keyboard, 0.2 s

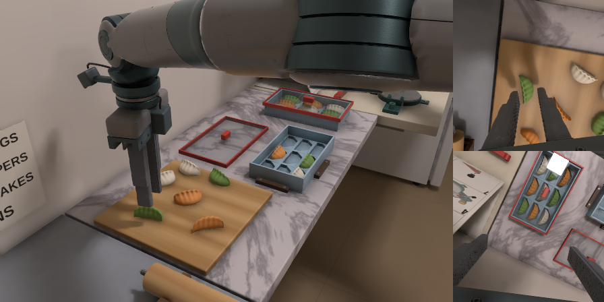R 131 248 1057, 0 100 0, -19 0 -98, 128. L -129 412 568, 1 100 0, 23 0 97, 30. Camera 473, 0 50 86, 100 0 0

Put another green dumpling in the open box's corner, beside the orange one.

L> e1
